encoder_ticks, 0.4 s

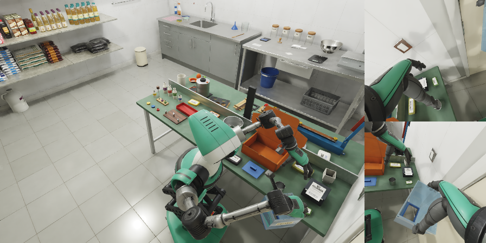R joints 141 42 -86 69 129 -91 3, 510 -144 1248, -20 20 -96, 71 70 0, 96, tips 15 -18 119, 21 114 120, 4 112 123, -12 113 118, -28 108 100. L joints 143 41 -84 98 93 -97 58, 494 118 1192, 0 0 -100, -100 -1 0, 96, tips 15 11 123, 24 -103 125, 6 -105 125, -10 -40 68, -21 -39 60. Torso joints 168. Base. Camera 481 -731 2076, -49 60 -63, 79 61 -3
3657,2521,1067,2836,3512,1014,2080,96,15,-18,119,21,114,120,4,112,123,-12,113,118,-28,108,100,3672,2515,1090,3166,3108,939,2706,96,15,11,123,24,-103,125,6,-105,125,-10,-40,68,-21,-39,60,168,0,0,2048

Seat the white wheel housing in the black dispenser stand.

3658,2520,1067,2835,3512,1014,2080,96,13,-15,119,21,104,124,4,103,125,-12,110,119,-28,108,100,3646,2597,1061,3232,3032,948,2797,78,15,-3,125,24,-93,125,6,-95,125,-10,-40,65,-21,-39,59,168,0,0,2048
